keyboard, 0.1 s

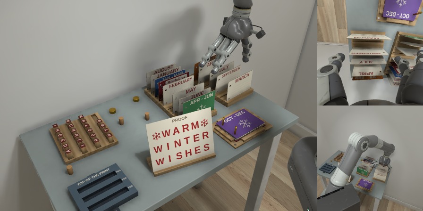R 258 557 1003, -7 100 -5, -79 -9 -61, 146, tips 0 -86 176, 30 124 157, 0 84 178, -30 125 156. Base. Camera 692, -1 60 80, 100 2 0

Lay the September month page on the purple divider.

> x1
